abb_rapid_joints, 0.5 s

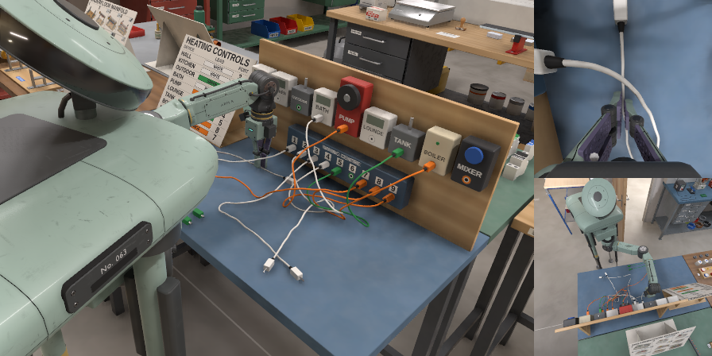R joints -42 99 83 72 -97 -99 77, 834 60 869, 0 0 -100, -95 31 0, 3. Torso joints 572. Base. Camera -258 -466 1558, 78 35 -52, 44 -90 5
MoveAbsJ [-42.0,99.4,83.4,71.9,-96.9,-99.4,77.2], vmax, fine, tool0;
g_MoveTo 2.6;
Set_torso [571.6];
Set_base [0.0,0.0,0.0];

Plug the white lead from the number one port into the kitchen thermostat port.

MoveAbsJ [-42.0,99.9,83.0,71.0,-97.1,-100.0,77.9], vmax, fine, tool0;
g_MoveTo 0.1;
